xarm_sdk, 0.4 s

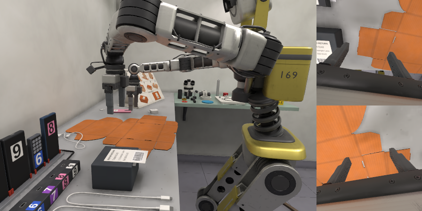R 574 -246 82, 0 5 -100, 10 -99 -5, 90. L 480 136 176, 0 -2 -100, 6 -100 2, 90. Base. Camera 140 786 354, 26 -94 -23, -96 -28 2
right.set_servo_cartesian([574.4, -246.5, 81.8, -177.2, -0.1, 6.0])
right.set_gripper_position(695)
left.set_servo_cartesian([479.8, 135.7, 175.6, 178.6, 0.1, 3.4])
left.set_gripper_position(695)
base.move(0.0, 0.0, 0.0)

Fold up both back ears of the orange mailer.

right.set_servo_cartesian([574.3, -245.9, 51.2, -177.2, -0.1, 6.0])
left.set_servo_cartesian([518.0, 88.2, 100.1, 177.7, 0.0, 5.6])
base.move(0.1, 0.0, 0.0)
